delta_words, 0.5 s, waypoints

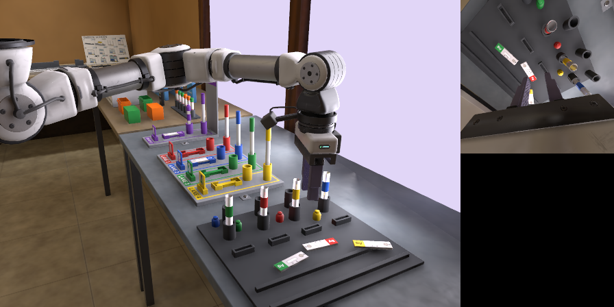R 151 322 634, -1 100 0, -7 0 100, 31. Base. Camera 1239, 0 36 93, 100 1 0

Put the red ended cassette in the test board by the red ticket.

R right 19 down 64 near 31 ccw 15
